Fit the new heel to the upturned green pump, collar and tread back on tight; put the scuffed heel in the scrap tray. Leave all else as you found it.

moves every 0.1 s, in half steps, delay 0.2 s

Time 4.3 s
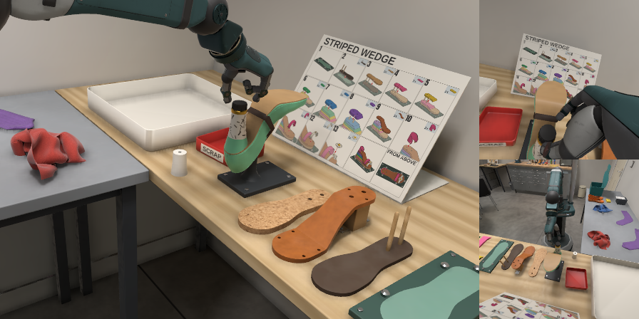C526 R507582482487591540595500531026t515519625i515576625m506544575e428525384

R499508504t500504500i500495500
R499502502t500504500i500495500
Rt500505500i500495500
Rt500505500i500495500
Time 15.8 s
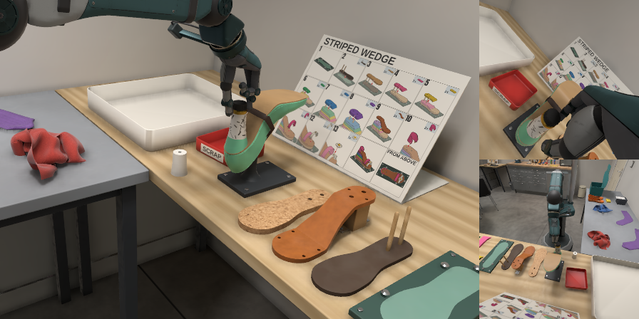C526 R505584479500600501566499575025t516522625i513579626m506544574e430528388

R481500534499494502500i504482499
R527500558i503482498
R551502554500500500500i501493499
R540504518500502500500i499502500
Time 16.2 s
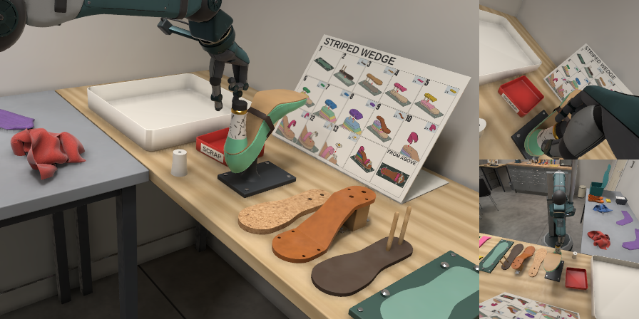C526 R501583486500600500563500578020t515522625i516569625m506544574e429529391

R523496486501504498500i498506501
R524498476501506498500t495504499
R530500478t491504499
R535498480500504500500t489506499
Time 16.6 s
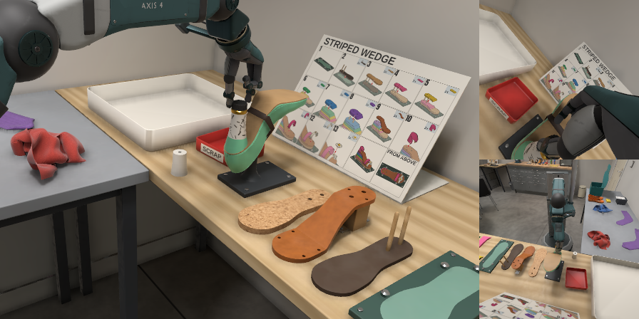C526 R508584489500600500564500577023t524519625i516570625m506544574e436539397

R516500469500504500500t488512499
R475500447t489519498
R445498447t495511498
R457496479500496500500t500501500
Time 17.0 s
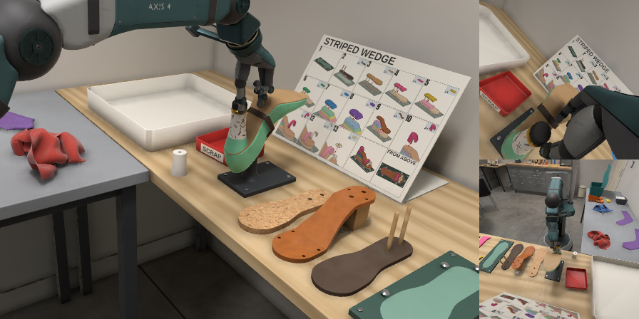C526 R512584483500600500567500574022t514520624i515571625m506544574e437537395

R476504516499494502500t504497501
R474504528499494502500t504496501
R462500526500492500500i502493499
R459502523i503487499
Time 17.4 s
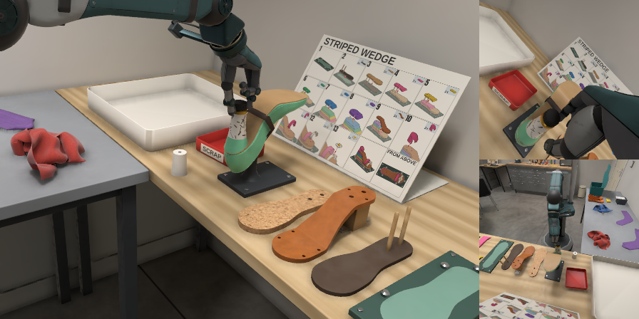C526 R505583479500600501566499575023t514524624i513579626m506544574e430528388

R485502532499494502500i503482499
R530500557i502483498
R554502554499500502500i501493499
R540504518500504500500i499502500
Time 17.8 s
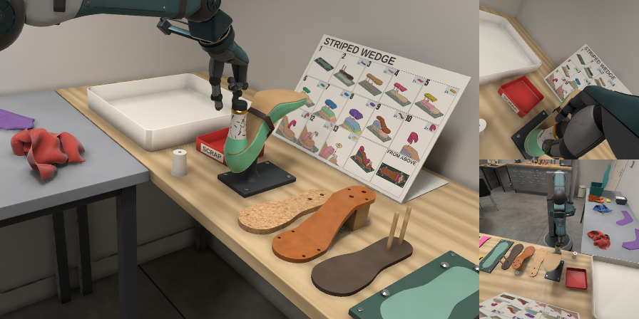C526 R501583486500600500563500578019t515523624i516570625m506544574e429529391

R523496486i499505501
R524498476501504498500i499505501
R532502478500506500500t491503500
R537500479500506500500t489506499
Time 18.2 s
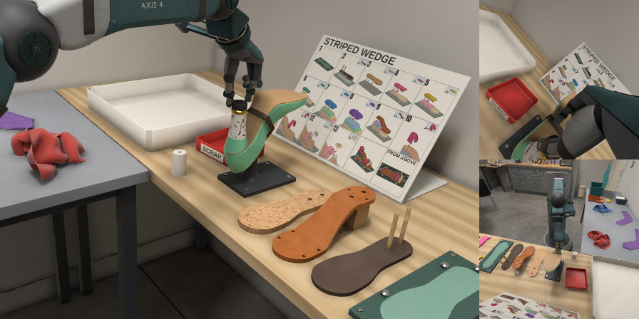C526 R508583489500600500564500577023t524519625i516569625m506544574e436539397

R516500469t486513499
R473502445t489519498
R445498447t496511498
R457496479500498500500t502501500
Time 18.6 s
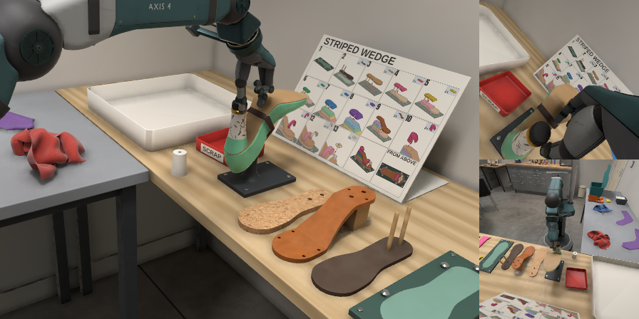C526 R512584483500600500567500574022t513521624i515571625m506544574e437538395

R476502516499496502500t504497501
R472502529499494502500t504495501
R464500527500492500500i502493499
R461502521498492499500i503486499
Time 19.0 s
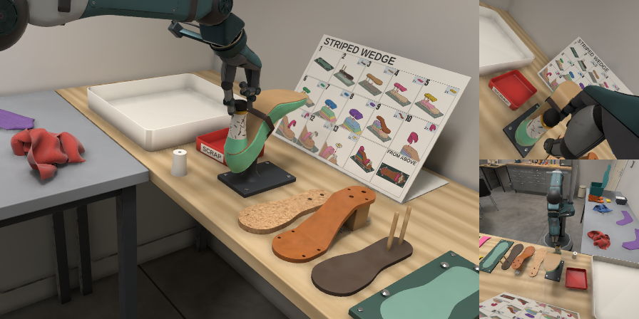C526 R505583480500600501566500575024t514524624i513582626m506544574e430528389

R484502531i503483499
R530500557499498502500i502483498
R554502554499502502500i501493499
R540506518500504500500i499502500
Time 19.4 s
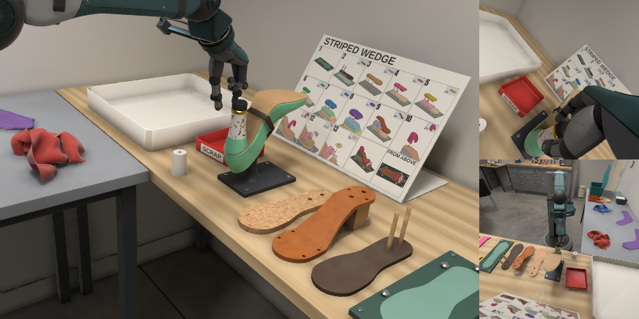C526 R503583488500600500563500578019t515522624i516568625m506544574e432534394

R523496486501504498500t499501500i499505501
R524498476501504498500t496504500i499505501
R532500478500506500500t492504499
R537500479t489507499
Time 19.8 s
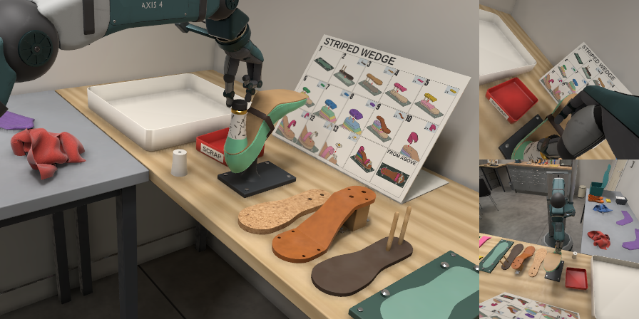C526 R508583489500600500564500577023t524518625i516569625m506544574e436539397

R516500469501504498500t488512499
R475500447t489519498
R445496447500498500500
R457496479t501501500
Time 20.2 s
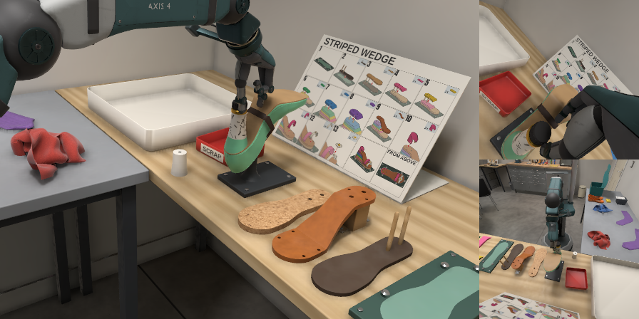C526 R511584481500600500567500574020t513523624i515571625m506544574e434532391

R476504516499494502500t504497501
R472504529t504496501
R464502527499492502500i502493499
R461502521497492500500i503486499
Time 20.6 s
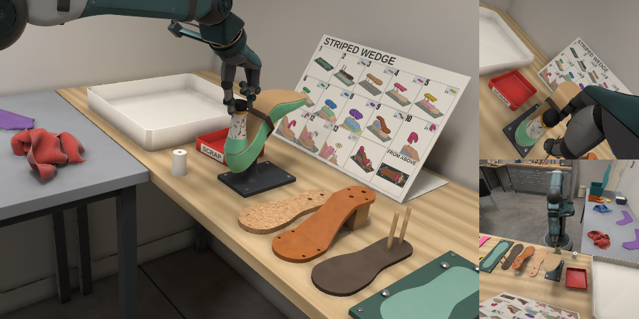C526 R505583479500600501566499575023t514524624i513580626m506544574e430528388

R487502531i503482499
R530500557i502483498
R552502556i501492499
R540506518500504500500i499502500
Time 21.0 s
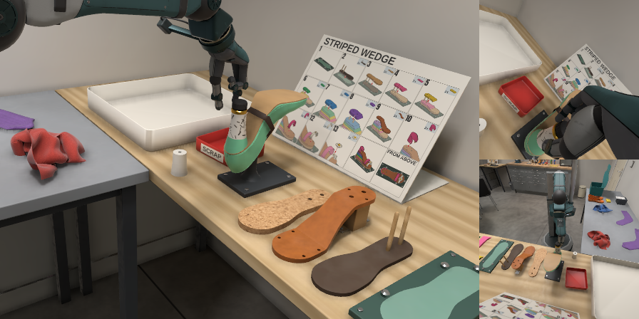C526 R501583486500600500563500578019t515523625i516569625m506544574e429529391

R524498484i499506501
R524498476501506498500
R531500479t491503499
R537500479500504500500t489505499
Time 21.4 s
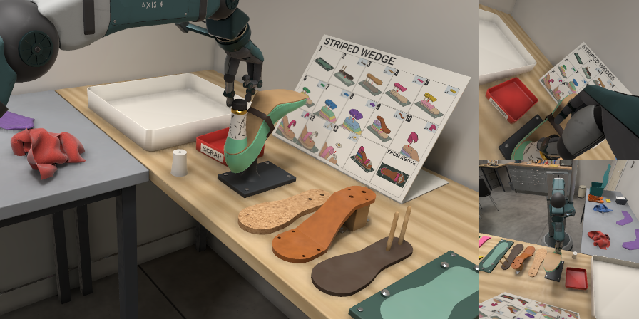C526 R508583489500600500565500576024t526518625i516570625m506544574e436539397

R517500468500504500500t488511499
R475500444t487519498
R445498447t495511498
R456496481501496498500t500501500
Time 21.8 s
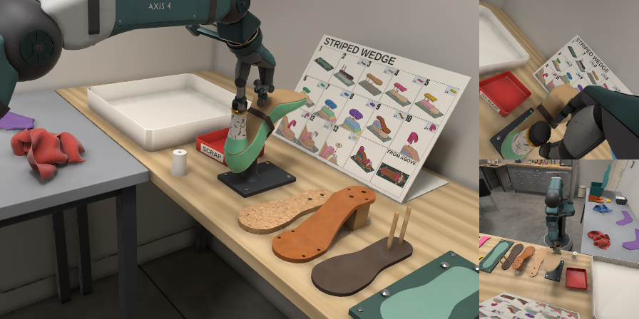C526 R511584481500600500567500574020t514522624i515571625m506544574e434533391

R476504516500494500500t504497501
R472502529499494502500i501495500
R464500527499492502500i502493500
R459502523497492500500i503486499
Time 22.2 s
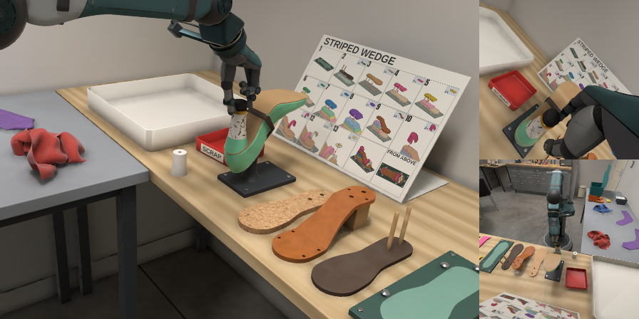C526 R505583479501600501566499575023t514524624i513579626m506544574e430528388

R476502522i503482499
R506502529i502483498
R524502531
R516502519i499502500
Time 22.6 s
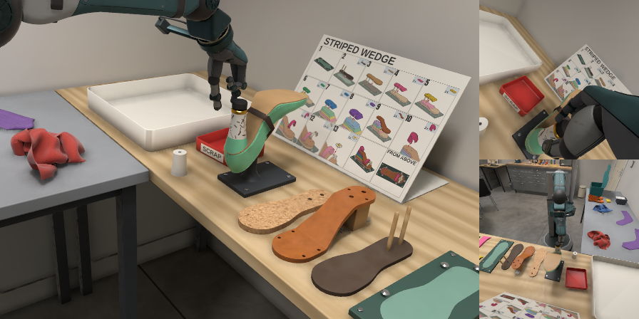C526 R500583484500600500563500578019t515522625i516570625m506544574e429528390

Ri499506501
hold
hold
R516500519
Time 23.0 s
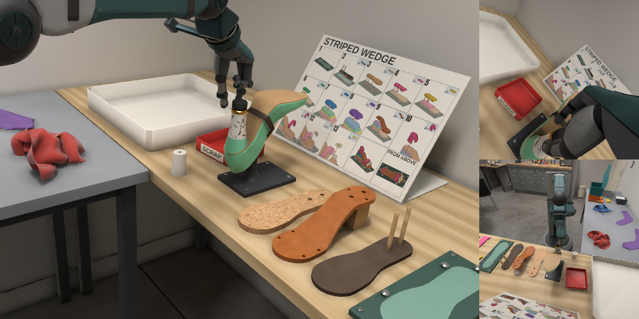C526 R503583487500600500563500578019t515522625i515569625m506544574e432533394

R529500530
R531504516500502500500
R522500490500504500500
R521498476501506498500
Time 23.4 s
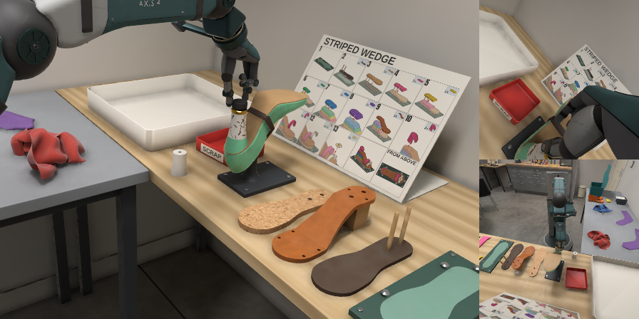C526 R506583491500600499563501578022t517520625i515571625m506544574e435538397

R529500475501506498500t493503499
R532500478
R531500476500504500500t488508499
R498500456t488516499
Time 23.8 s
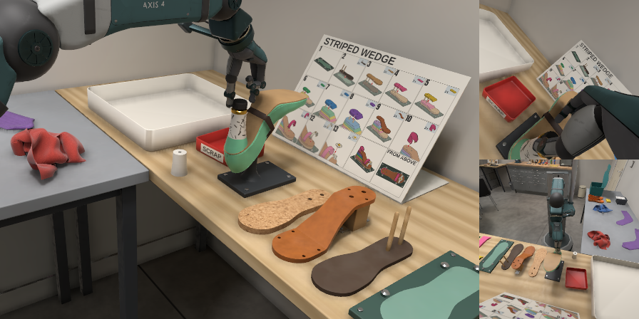C526 R510583488500600500566500575030t527513625i515571625m506544574e436539397

R457500439t490518498
R447494460501498498500t496507499
R466498500500496500500t501499500
R478504526499494502500t504496501
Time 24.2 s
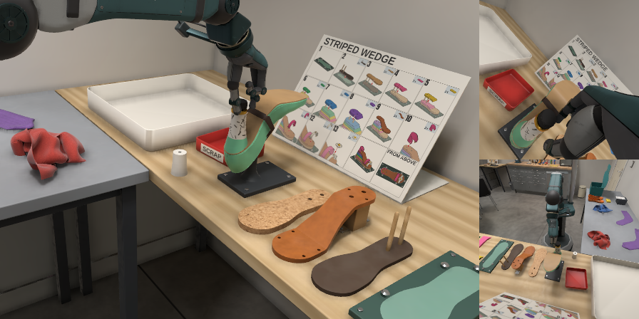C526 R507583478500600500567499574017t512526624i515572626m506544574e433530390

R467502530497492500500
R459502526497492500500i503491499
R468502522499494502500t501499500i504484499
R508500543i503482498
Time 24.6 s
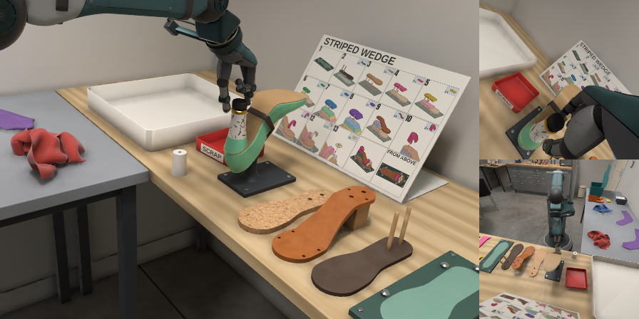C526 R503583482501600500564499577026t514523624i513584626m506544574e430528389

R547500562i501487498
R550506540500502500500i499500500
R530502499500504500500i499505501
R521496476501504498500
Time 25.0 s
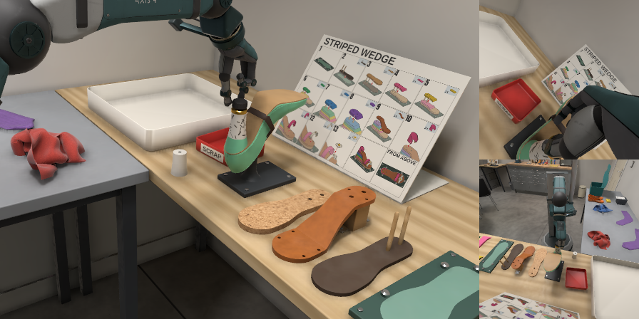C526 R507583491500600499563501578020t518520625i517566624m506544574e435539398

R528500477501504498500t493502500
R535500478500506500500i499501500
R531498476t489509499i499501500
R494500461500502500500t491516498
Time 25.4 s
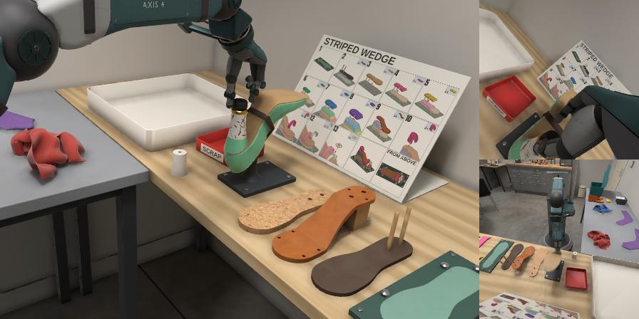C526 R510583487500600500565500576031t523511625i516571625m506544574e436538396

R450500441t497511498
R449494459501498498500t500503499
R470500501500496500500t504498500
R478506526499494502500t504496501
